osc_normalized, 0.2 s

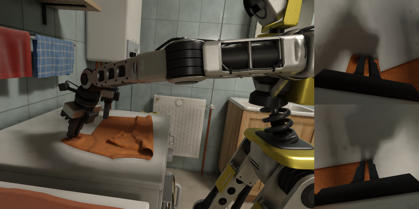R 605 -222 866, 12 1 -99, 5 -100 0, 13. L 658 11 867, 39 -21 -90, -48 -88 0, 13. Base. Camera 412 627 1120, -4 -98 -22, -100 2 8

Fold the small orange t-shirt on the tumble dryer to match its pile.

[-0.001, 0.012, 0.000, -0.005, -0.006, 0.000, 0.83, -0.001, 0.005, 0.000, 0.011, 0.002, -0.001, 0.82, 0.000, 0.000, 0.000]
